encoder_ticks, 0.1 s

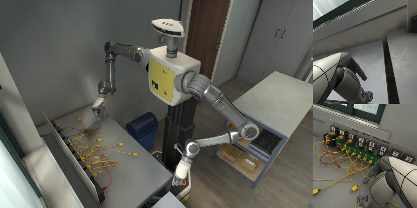R joints 8 85 -65 125 -9 -20 102, 401 -317 174, -6 33 -94, 99 16 0, 18, tips 15 27 134, 17 75 135, 7 47 81, -11 44 71. L joints -36 47 -25 132 -15 -57 83, 298 368 117, 8 -15 -98, -87 -50 1, 18, tips 15 -27 135, 16 -75 135, 7 -47 80, -11 -43 71. Torso joints 917. Base. Camera 809 752 1146, -53 -60 -61, -77 63 4
2142,3018,1310,3473,1950,1825,3203,18,15,27,134,17,75,135,7,47,81,-11,44,71,1633,2580,1763,3553,1874,1400,2996,18,15,-27,135,16,-75,135,7,-47,80,-11,-43,71,917,0,0,2048

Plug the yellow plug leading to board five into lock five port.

2140,3018,1312,3473,1949,1826,3204,18,15,27,134,17,75,135,7,47,81,-11,44,71,1634,2580,1762,3553,1874,1399,2995,17,15,-27,135,16,-74,135,7,-47,80,-11,-43,71,917,-1,4,2075
